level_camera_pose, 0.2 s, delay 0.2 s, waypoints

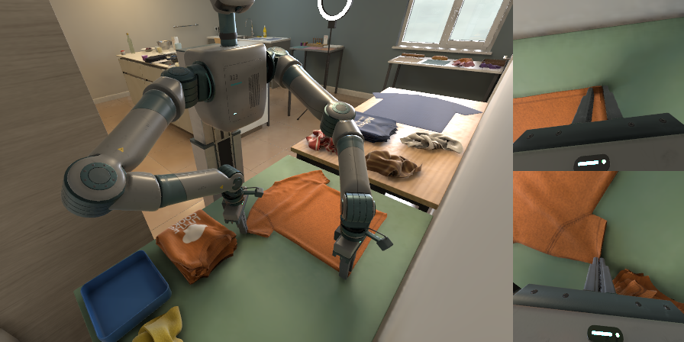R -74 676 594, 10 99 10, -23 12 -97, 3. L 253 684 424, 5 100 -5, -67 0 -74, 23. Base. Camera 699, -2 57 82, 100 4 0
R482669399510599510477512403003 L563671356505600495433500426023 B500500500

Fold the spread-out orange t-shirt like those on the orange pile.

R482669399509599510478512403001 L564672357505600495432499426014
